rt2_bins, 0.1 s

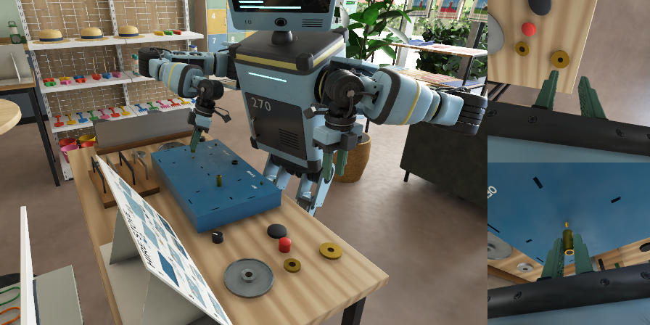R 354 -149 115, 29 -17 -94, 52 86 0, 15. L 341 401 214, -1 1 -100, -96 28 1, 30. Base. Camera 1009 751 614, -63 -62 -46, -70 71 0

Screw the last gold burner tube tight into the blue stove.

0 128 128 126 128 128 128 252 128 128 128 128 128 128 185 128 128 128
